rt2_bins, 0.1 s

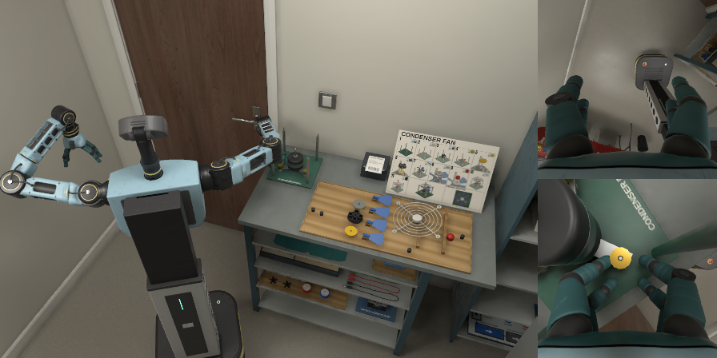R 443 -517 37, -38 -18 -91, -42 91 0, 33, tips 18 -26 131, 19 22 131, -19 23 131, -19 -22 131. L 341 322 313, 0 0 -100, 0 -100 0, 112, tips 19 66 131, 19 -66 131, -19 -66 131, -19 66 131. Base. Camera -1145 -244 1457, 72 -10 -69, -18 -98 -4

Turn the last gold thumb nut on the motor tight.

0 132 128 128 128 128 128 189 128 128 128 128 128 128 128 128 128 128 128 128 127 128 128 128 128 128 0 128 128 128 128 128 128 128 128 128 128 128 128 128 128 128
